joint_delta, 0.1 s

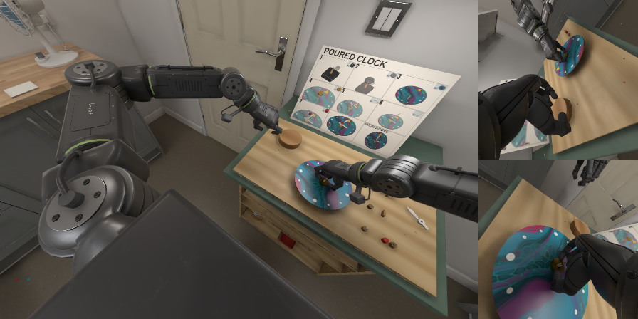R joints 105 33 -125 110 83 -24 15, 475 -27 40, 0 0 -100, 42 91 0, 11, tips 9 23 90, 14 55 91, 6 38 52, -9 35 47, -18 35 43. L joints 97 69 -101 115 104 -43 -47, 493 205 120, 32 0 -95, -17 98 -6, 18, tips 14 -18 90, 14 -61 91, 5 -37 62, -8 -34 55, -18 -33 50. Torso joints 682. Base. Camera 113 46 503, 48 35 -80, 59 -81 0

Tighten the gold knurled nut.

R490503511486563495408489t510517491i504483490m500500501r500500500l500500500 L500500500501499500501499t500500500i500500500m501500500r500501500l501500500 B500500500
